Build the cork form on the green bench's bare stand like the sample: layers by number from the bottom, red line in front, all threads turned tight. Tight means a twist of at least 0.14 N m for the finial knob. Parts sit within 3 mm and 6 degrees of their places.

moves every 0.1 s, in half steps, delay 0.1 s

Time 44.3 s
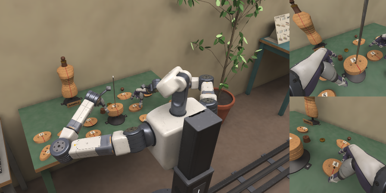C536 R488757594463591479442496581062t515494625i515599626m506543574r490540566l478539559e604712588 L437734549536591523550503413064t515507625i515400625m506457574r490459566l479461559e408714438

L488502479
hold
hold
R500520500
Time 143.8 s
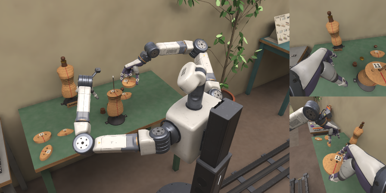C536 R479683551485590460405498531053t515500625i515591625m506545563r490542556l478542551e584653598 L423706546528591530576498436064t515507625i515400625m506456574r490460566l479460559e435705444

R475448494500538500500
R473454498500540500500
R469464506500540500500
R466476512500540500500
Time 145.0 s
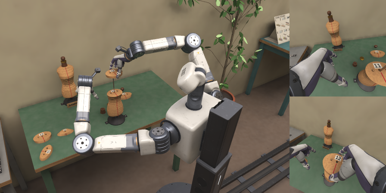C536 R457678563463591479449499586053t515500625i515591625m506545563r490542556l478542551e567638578 L423706546528591530576498436064t515507625i515400625m506456574r490460566l479460559e435705444

hold
hold
R499502498
R498506497
R498510497500498500500
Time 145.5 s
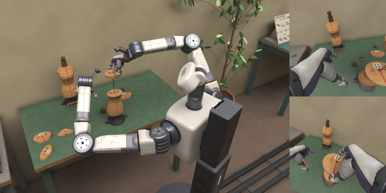C536 R457678563463591480449498586053t515500625i515591625m506545563r490542556l478542551e567638578 L423706546528591530576498436064t515507625i515400625m506456574r490460566l479460559e435705444

R499510498e500498497
R500510500
R500510500
R500510500
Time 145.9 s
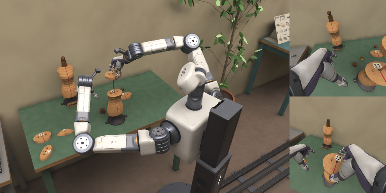C536 R456680562463591479448498585053t515500625i515591625m506545563r490542556l478542551e567638578 L423706546528591530576498436064t515507625i515400625m506456574r490460566l479460559e435705444

R500510500
R500508500
hold
hold
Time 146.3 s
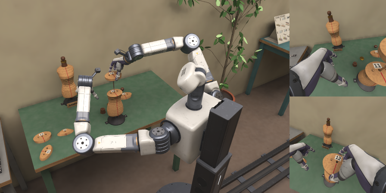C536 R456682562463591479448498585053t515500625i515591625m506545563r490542556l478542551e567638578 L423706546528591530576498436064t515507625i515400625m506456574r490460566l479460559e435705444

hold
R500524500
R500552500
R501584502e489514511
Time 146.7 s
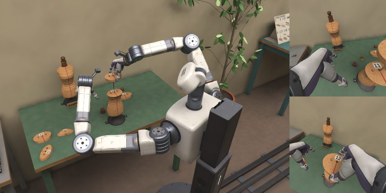C536 R456687562463591479448498585053t515500625i515591625m506545563r490542556l478542551e566639579 L423706546528591531576498436064t515507625i515400625m506456574r490460566l479460559e435705444

R500596503e485516510
R500594500
R500578500
R500554500
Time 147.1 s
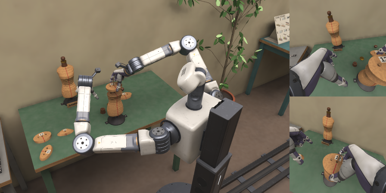C536 R456706562463591479448498585053t515500625i515591625m506545563r490542556l478542551e563643581 L423706546528591530576498436064t515507625i515400625m506456574r490460566l479460559e435705444

R500532500e489518511
R500520500e493520513
R501516502e494520515
R500510500e497512510
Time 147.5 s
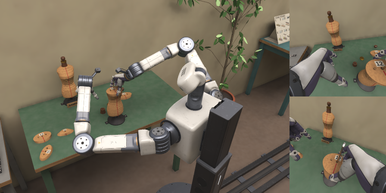C536 R456710562463591479448498585053t515500625i515591625m506545563r490542556l478542551e561647584 L423706546528591530576498436064t515507625i515400625m506456574r490460566l479460559e435705444

hold
hold
Rt501512501i501489501r500501500 L496504475500492500500
Rt500504500i500496500r500501500 L489510447500486500500
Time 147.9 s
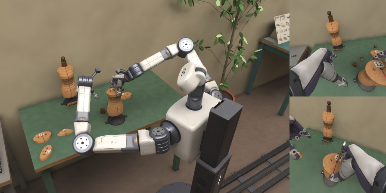C536 R456711562463591479448498585053t515500625i515591625m506545563r490542556l478542551e561647584 L423706545527591531577498437064t515507625i515400625m506456574r490460566l479460559e435705443

Rt500499500i500501500r500499500 L484514416500478500500
R502498499t500497500i500503500r500499500 L481516398500474500500
R503490500t500495500i500505500 L479518389500472500500
R508482504t500493500i500509500m500499505r500499504l500499504 L478518388500470500500
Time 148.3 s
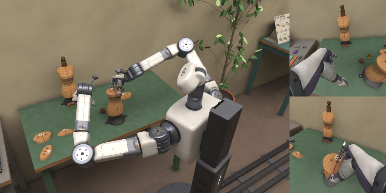C536 R457710562463590479448498585060t515495625i515596625m506545563r490542556l478542551e561647584 L418710523520591536588499453064t515507625i515400625m506456574r490460566l479460559e438706424

R518466514t500497500i500506500m500499506l500499503 L478518385498470501500
R533456520m500500506r500499507l501498506 L479518386498470501500
R554454533m500500506l500500503 L479520386498470501500
R570462547500498500500m500500506r500499504l500500503e583492531 L479520384499470498500
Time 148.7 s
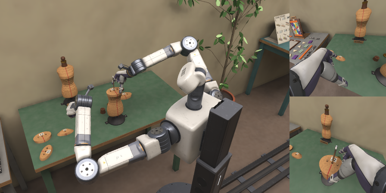C536 R463702566463590479448498585065t515493625i515601625m506544570r490541563l478540556e570645587 L414714503512591539596499471064t515507625i515400625m506456574r490460566l479460559e448703402

R572462563500488497500r500500502l500500502e594504538 L479518386499470498500
R565458573500480497500r500500502e596518544 L479518386498470501500
R560454580500472497500 L479520386498470501500
R557454582502470496500l500500501 L478520385499470498500e583456431
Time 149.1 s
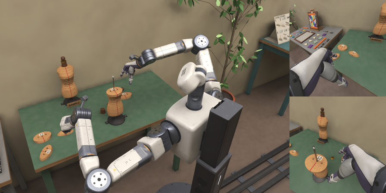C536 R477694580466591475438499579064t515493625i515601625m506544574r490540565l478540558e589648595 L409717480504591540600500492064t515507625i515400625m506456574r490460566l479460559e464694384

R560458585503468498500 L478520385499470498500e579464445
R560466585503466498500 L476520386498470501500e577472452
R562476588503466498500l501499501 L478520385498470501500e576468460
R561484590502466496500 L478520385500470500500e572474466
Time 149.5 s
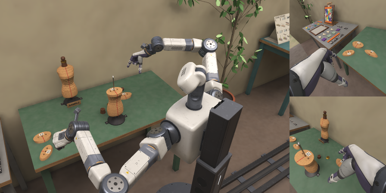C536 R489687597474592470422499563064t515493625i515601625m506544574r490540566l478540559e603658602 L404721457495592540599499513064t515507625i515400625m506456574r490460566l479460559e480687373

R559492584503468498500 L479520386499470498500
R552496576503470498500 L478520388497470500500
R542500559503476498500 L476520386497468500500
R528500542502482499500 L476520386498470501500
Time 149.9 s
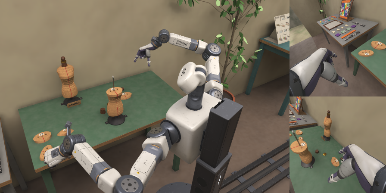C536 R501686613483593467410499544064t515493625i515601625m506544574r490540566l479539560e609667606 L398726431487592537593499536064t515507625i515400625m506456574r490460566l479460559e492683369

R515500522 L479520386500470500500
L479520386500470500500
R500500500502500499500 L478518392497470500500
L480518401497472500500
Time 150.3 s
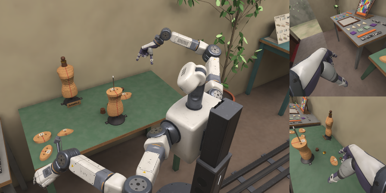C536 R503686615484593467409499542064t515493625i515601625m506544574r490540566l479539560e610668606 L394729411480592534585499552064t515507624i515400625m506456574r490460566l479460559e498680367

L485514423498478501500
L489510445500486500500e508506497
L495504471500492500500
hold
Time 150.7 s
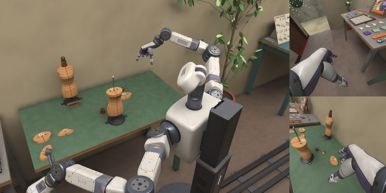C536 R503686615484593467409499542064t515493625i515601625m506544574r490540566l479539560e610668606 L392732399477592532579499561064t515507624i515400625m506456574r490460566l479460559e500681367

hold
hold
hold
B500500499
B499499494
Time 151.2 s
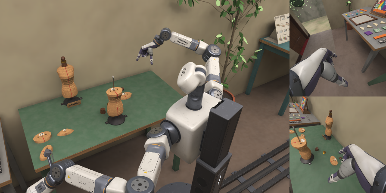C536 R503686615484593467409499542064t515493625i515601625m506544574r490540566l479539560e610668606 L392732399476592531579499562064t515507624i515400625m506456574r490460566l479460559e500681367

B499497484
B499494472
B498491461
B497488451
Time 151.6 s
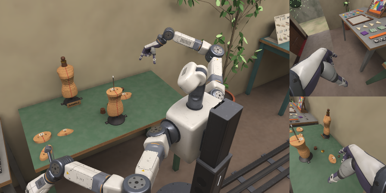C536 R512686619482593468412499547064t515493625i515601625m506544574r490540566l479539560e621668604 L389732410478592533582499557064t515507624i515400625m506456574r490460566l479460559e494681374

B497486441
B498484434
B498482428
B499481424
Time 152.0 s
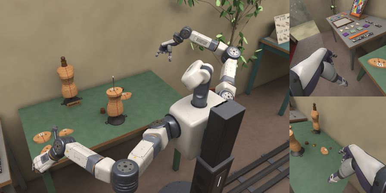C536 R549686633476593473424499564064t515493625i515601625m506544574r490540566l479539560e651668596 L385732454486592536592499539064t515507625i515400625m506456574r490460566l479460559e481681394

L502498499 B500480422
B501480421
B503480422
B504481423
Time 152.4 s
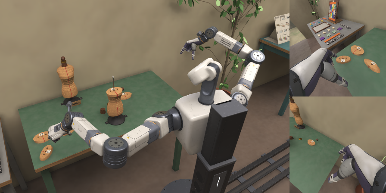C536 R588686639471593478438499579064t515493625i515601625m506544574r490540566l479539560e683668581 L391731498493592538598499519064t515507625i515400625m506456574r490460566l479460559e471681424

B504483428
B504485435
B505487442
B505490452
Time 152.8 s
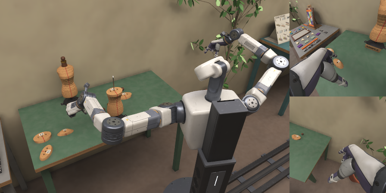C536 R630686639466593485458499591064t515493625i515601625m506544574r490540566l479539560e706668564 L406731545502592539600499497064t515507624i515400625m506456574r490460566l479460559e468681452

B504492461
R497500500 B503494472
B502496484
hold
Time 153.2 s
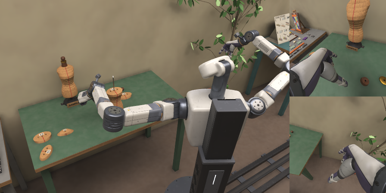C536 R646686637465593488466499594064t515493625i515601625m506544574r490540566l479539560e715668555 L415731564505592538599499488064t515507624i515400625m506456574r490460566l479460559e468681465

hold
L497502500500500500500
hold
hold
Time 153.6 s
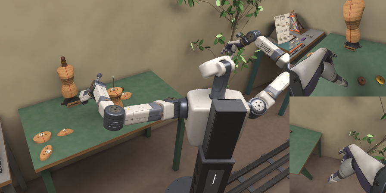C536 R645686637466593488466499594064t515493625i515601625m506544574r490540566l479539560e715668555 L414732563505592539599499488064t515507624i515400625m506456574r490460566l479460559e468681464

hold
Li500499500
Lt500501499i500498499
Lt500503499i500496499
Lt499505498i500494498
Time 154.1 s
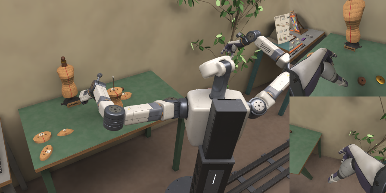C536 R646686637465593488466499594064t515493625i515601625m506544574r490540566l479539560e715668555 L414732564505592539599499488064t516507624i515401626m506456574r490460566l479460559e468681464

hold
hold
Lt500501500
hold
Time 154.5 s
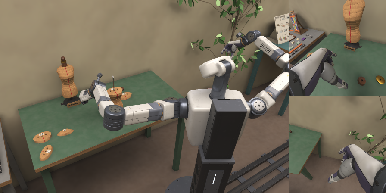C536 R646686637465593488466499594064t515493625i515601625m506544574r490540566l479539560e715668555 L414732564505592539599499488071t515512623i515396624m506456574r490460566l479460559e468681464

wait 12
L483506488500494500500t500494501i500504501
L462514474500488500500t500484501i500512501
L439522459500482500500t500484499i500512501
L426528451500478500500t500487494i500509499
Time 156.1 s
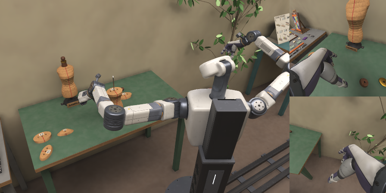C536 R646686637465593488466499594064t515493625i515601625m506544574r490540566l479539560e715668555 L409733560503592539600499493056t515502624i515405626m506456574r490460566l479460559e468681464

L419532446498474501500t500489488i500509490
L415532445498472501500t500496494i500510485
L414532443498472501500t500497494i500503492
L414532443500472500500t500498495i500501495
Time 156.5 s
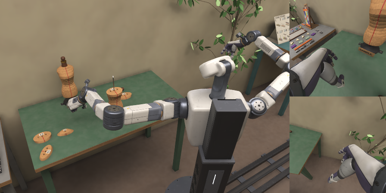C536 R646686637465593488466499594064t515493625i515601625m506544574r490540566l479539560e715668555 L390740548495592538599499513037t515490615i515419613m506456574r490460566l479460559e466682467

L413532441500472500500t500494495i500501502m500500499r500500499
L414532443498472501500t500499497i500502497m500500501r501500500
L414532443498474501500t500497500i500503500m500500499r500500499
L415532445498474501500t501496500i501505499m500500497r500499498l500500498
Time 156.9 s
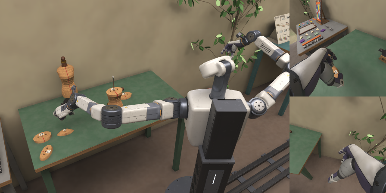C536 R646686637465593488466499594064t515493625i515601625m506544574r490540566l479539560e715668555 L374746538489592537596499530033t515486610i515419613m506456574r490460566l479460559e463685473

L413532444498472501500t500501500i500499499m501500500r500500501l500501500
L414532446498472501500i500498498m500500501r500500501
L418532448498474501500
L427528453498476501500
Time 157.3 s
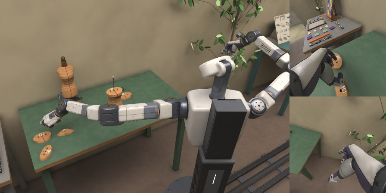C536 R646686637465593488466499594064t515493625i515601625m506544574r490540566l479539560e715668555 L355753525482593533587499549033t515486610i515420611m506456574r490460566l479461559e458691484

L443522463498480501500
L460514475498486501500
L477506487
hold
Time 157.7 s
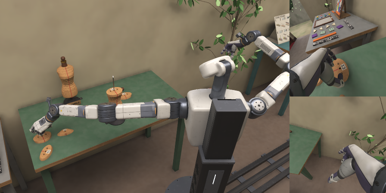C536 R646686637465593488466499594064t515493625i515601625m506544574r490540566l479539560e715668555 L346757520479593531582500557034t515487610i515419611m506456574r490460566l479461559e455697495

hold
hold
L500520500
L500538500
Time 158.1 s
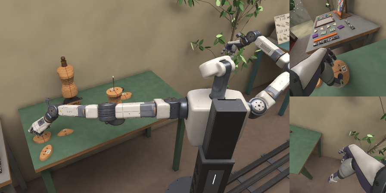C536 R646686637465593488466499594064t515493625i515601625m506544574r490540566l479539560e715668555 L345757519479593530582500557034t515487610i515419611m506456574r490460566l479461559e455698496

L500546500
L500538500
L500530500
L500520500
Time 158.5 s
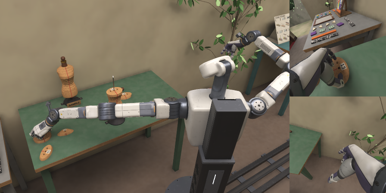C536 R646686637465593488466499594064t515493625i515601625m506544574r490540566l479539560e715668555 L345765519479593530582500557034t515487610i515419611m506456574r490460566l479461559e454700499

L498512501
L500504500
hold
hold
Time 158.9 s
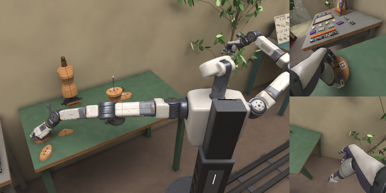C536 R646686637465593488466499594064t515493625i515601625m506544574r490540566l479539560e715668555 L345767519479593530582500557034t515487610i515419611m506456574r490460566l479461559e454701501

hold
Lt501495496i501505496
hold
hold
Lt499500501i500501501
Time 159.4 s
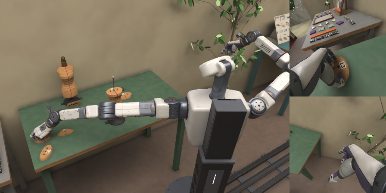C536 R646686637465593488466499594064t515493625i515601625m506544574r490540566l479539560e715668555 L345767519479593530582500557029t517484607i516422608m506456574r490460566l479461559e454701501

Lt499498501i500504501m500500498r500500498l500499499
Lt499496500i500506500m500500497r500500497l501500497
L500496500t500497500i500503500m500500497
L500488500i500503499m500500497r500500497l501500497
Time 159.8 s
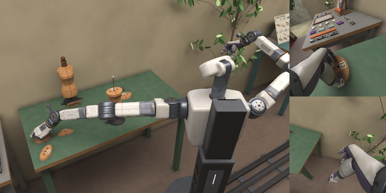C536 R646686637465593488466499594064t515493625i515601625m506544574r490540566l479539560e715668555 L345767519479593530582500557029t516484608i516422609m506456572r490460564l479461557e454701501

L503474500502498499500t500496499i500504499m500500497r500500497
L506456501t501495499i501505498m500500497l500500498
L521442504m500500497r500500497l500500498
L545434508500502500500m500500497l500499498
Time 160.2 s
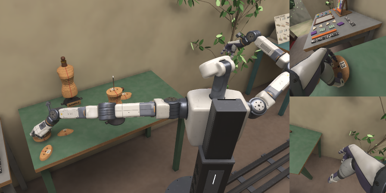C536 R646686637465593488466499594064t515493625i515601625m506544574r490540566l479539560e715668555 L347759520479593531581499558029t516484608i516422609m506456568r490460560l479461554e455697494

L565426515t500495499m500500497r500499497l500499498e526450403
L576424516501502502500m500500497l500499498e531452410
L580424518e533452423
L583426518500502500500m500499498r499499499l500499499
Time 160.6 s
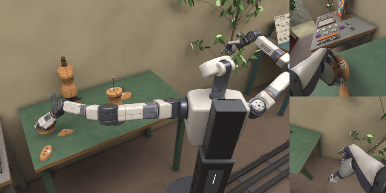C536 R646686637465593488466499594064t515493625i515601625m506544574r490540566l479539560e715668555 L361744523478593531582501557029t516484608i516422609m506456564r491459558l479460552e461686476

L583428521
L585430520500504497500
L585430520r500499499l500499499
L583430518
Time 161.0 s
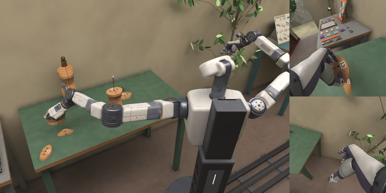C536 R646686637465593488466499594064t515493625i515601625m506544574r490540566l479539560e715668555 L376731526478593531583501556030t516484608i516422609m506455563r490459557l478459551e468678466

L583430518
L583430518500502497500
L582432520
L583430518
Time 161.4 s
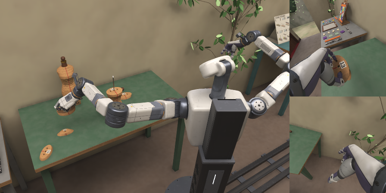C536 R646686637465593488466499594064t515493625i515601625m506544574r490540566l479539560e715668555 L392716530478593531583501555030t516484608i516422609m506455563r490458556l478458551e473672460

L582430520500502497500
L583430518
L583430518500504497500e514488492
L582432520e502504496
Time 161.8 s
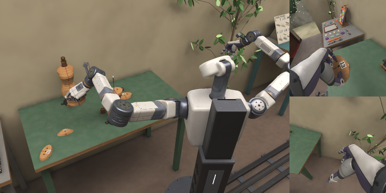C536 R646686637465593488466499594064t515493625i515601625m506544574r490540566l479539560e715668555 L411699534478592531584501555030t516484608i516422609m506455563r490458556l478458551e478667457

L582430520e500498503
L582430520
L583430518
L582430520500502497500
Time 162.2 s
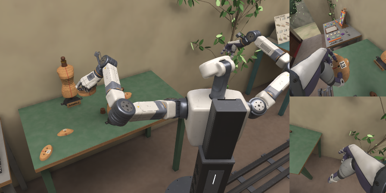C536 R646686637466593488466499594064t515493625i515601625m506544574r490540566l479539560e715668555 L427684537478592532584501554030t516484608i516422609m506455563r490458556l478458551e479664458

L583434524500504497500
L583442534e515448526
L580460549e516440536
L573482567499502496500e505444552
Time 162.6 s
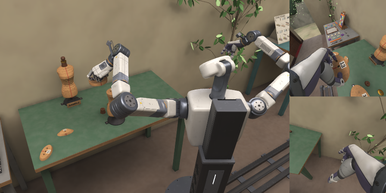C536 R645686637466593488466499594064t515493625i515601625m506544574r490540566l479539560e715668555 L442673542478592532585502553030t516484608i516422609m506455563r490458556l478458551e482654463

L560508580
L545528582501504494500
L530536573
L518530555
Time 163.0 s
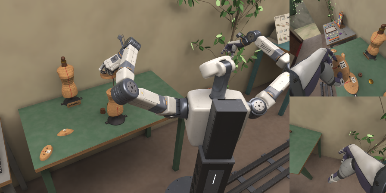C536 R646686637466593488466499594064t515493625i515601625m506544574r490540566l479539560e715668555 L453674557480593532586501552030t516484608i516422609m506455563r490458556l478458551e479647476

L512520534
L507508515
hold
L500500500
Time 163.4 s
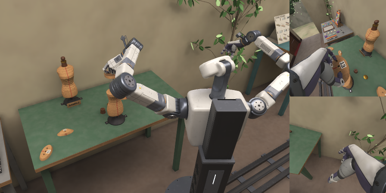C536 R646686637465593488466499594064t515493625i515601625m506544574r490540566l479539560e715668555 L456678563481593532586500551030t516484608i516422609m506455563r490458556l478458551e478646480

hold
hold
L500502500494502499500
L500506500492502499500
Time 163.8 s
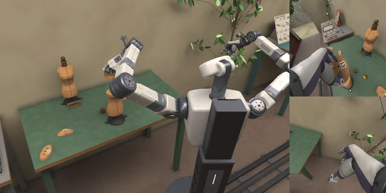C536 R646686637465593488466499594064t515493625i515601625m506544574r490540566l479539560e715668555 L456678563482593531586500551030t516484608i516422609m506455563r490458556l478458551e478646480

L500508500492502499500
L500508500493502498500
L500510500
L500510500
